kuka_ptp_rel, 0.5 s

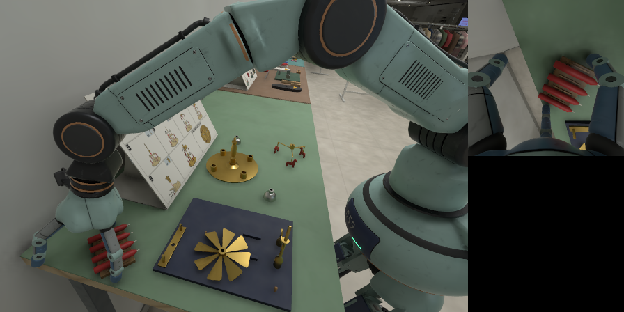R joints -10 53 62 5 44 158, 680 138 26, 23 12 -97, -85 -46 -26, 134, tips 0 -74 147, 65 40 147, -65 38 147. Torso joints 282. Base. Camera 440 390 423, -5 -84 -55, -100 1 8

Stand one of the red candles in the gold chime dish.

PTP_REL {A1 -0.05, A2 -0.91, A3 0.24, A4 -0.08, A5 0.66, A6 0.15}
GRIP(136.6)
SET_index({index_x -2.1, index_y -3.1, index_z 0.7})
SET_middle({middle_x 1.7, middle_y -1.2, middle_z 0.2})
